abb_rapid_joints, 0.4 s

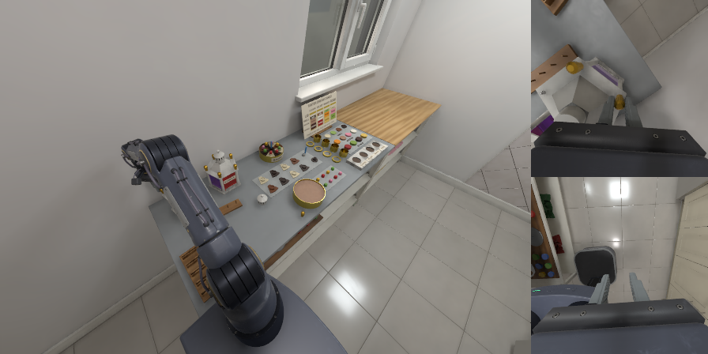R joints -27 -10 -30 118 -27 72 6, 301 -308 314, 0 0 -100, 0 -100 0, 35. L joints 86 38 -15 56 12 68 125, 30 773 168, 0 -1 -100, -69 72 0, 18. Torso joints 560. Base. Head 47 46. Camera 25 61 795, 47 51 -72, 74 -68 0
T_ROB_R: MoveAbsJ [-26.7,-10.4,-29.5,118.3,-26.6,71.9,6.1], vmax, fine, tool0;
T_ROB_R: g_MoveTo 35.4;
T_ROB_L: MoveAbsJ [86.0,37.9,-14.9,55.6,12.1,67.9,124.9], vmax, fine, tool0;
T_ROB_L: g_MoveTo 17.9;
Set_torso [560.3];
Set_base [0.0,0.0,0.0];
Set_head [47.3,46.0];

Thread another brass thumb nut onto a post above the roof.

T_ROB_L: MoveAbsJ [86.0,38.8,-14.9,55.6,12.4,66.9,124.8], vmax, fine, tool0;
T_ROB_L: g_MoveTo 14.6;
Set_base [-0.2,0.1,0.0];
Set_head [47.2,46.0];
